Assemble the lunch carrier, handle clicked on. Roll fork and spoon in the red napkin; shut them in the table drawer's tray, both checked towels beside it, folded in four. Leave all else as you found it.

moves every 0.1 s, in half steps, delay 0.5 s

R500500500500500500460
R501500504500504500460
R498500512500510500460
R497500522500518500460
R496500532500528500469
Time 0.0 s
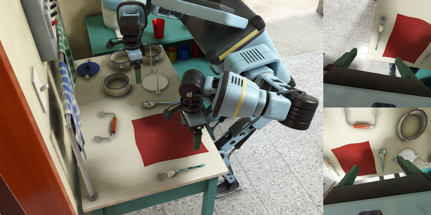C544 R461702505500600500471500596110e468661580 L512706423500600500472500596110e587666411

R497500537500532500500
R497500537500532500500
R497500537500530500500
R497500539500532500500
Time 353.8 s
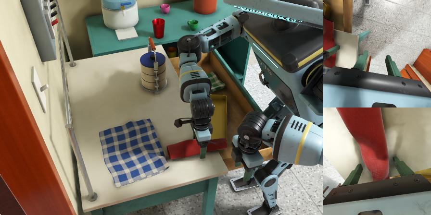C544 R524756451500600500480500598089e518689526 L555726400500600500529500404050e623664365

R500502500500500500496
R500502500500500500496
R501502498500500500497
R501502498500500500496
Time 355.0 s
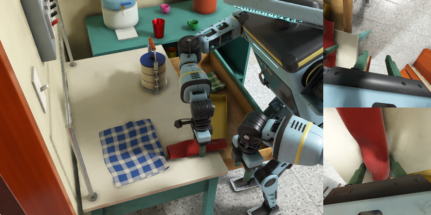C544 R524757450500600500480500598068e518690526 L555726400500600500529500404050e623664365

hold
R500504500498500499496
hold
R500504500500500500497
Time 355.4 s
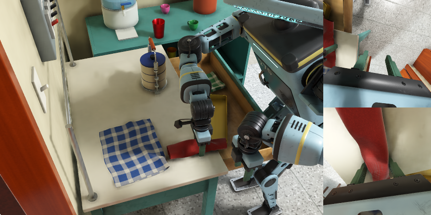C544 R524757451500600500480500598060e518690526 L555726400499600500529500404050e623664365

hold
hold
hold
R500504500498500499496
hold
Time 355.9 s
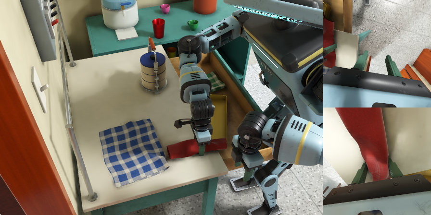C544 R524757451500600500480500598053e518690526 L555726400500600500529500404050e623664365

R500502500500500500497
hold
hold
R501504498
R501504498498500499496
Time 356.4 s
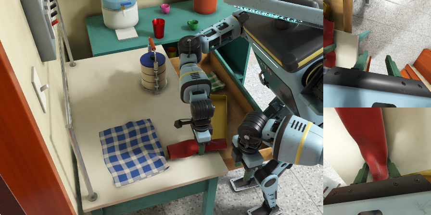C544 R524757451500600500480500598049e518690526 L555726400500600500529500404050e623664365

R501502498
R501502498500500500497
hold
hold
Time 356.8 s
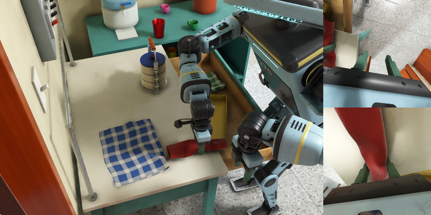C544 R524757451500600501480499598046e518690526 L555726400500600500529500404050e623664365

R500504500
R500504500498500499496
hold
R500502500500500500496
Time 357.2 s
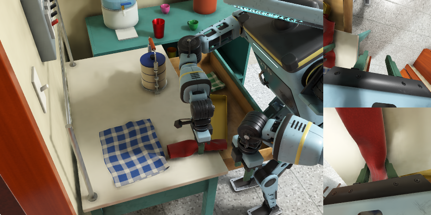C544 R524757451500600500480500598040e518690526 L555726400500600500529500404050e623664365

hold
R501504498
hold
R501502498498500499496
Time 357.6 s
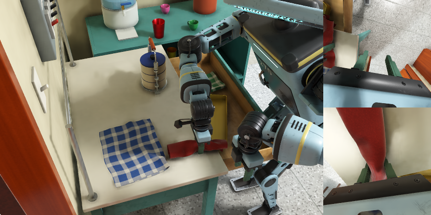C544 R524757451500600500479500598036e518690526 L555726400499600500529500404050e623664365

hold
R501502498500500500496
hold
R501504498
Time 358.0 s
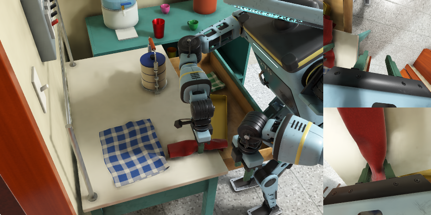C544 R524757451500600500479499598033e518690526 L555726400499600500529500404050e623664365

hold
R500502500498500499496
hold
R500504500500500500496
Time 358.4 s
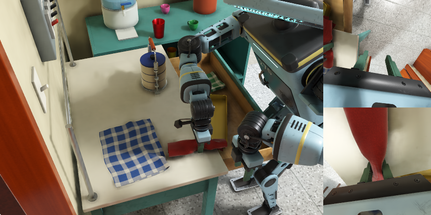C544 R524757451500600501479499598025e518690526 L555726400500600500529500404050e623664365

hold
R501502498500500500496
hold
R499502498498500499496
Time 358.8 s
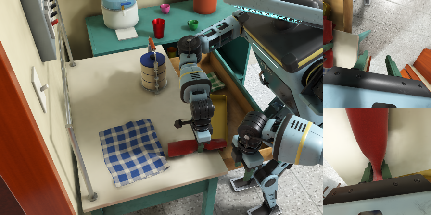C544 R524757451500600500479500598022e518690526 L555726400500600500529500404050e623664365

hold
R500504500500500500497
hold
R501502498500500500497
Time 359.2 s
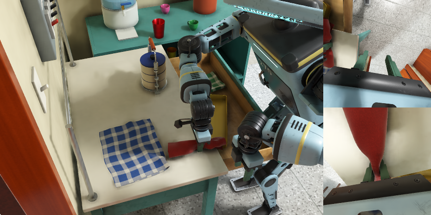C544 R524757451500600500479500598015e518690526 L555726400500600500529500404050e623664365

hold
hold
R500504500
hold
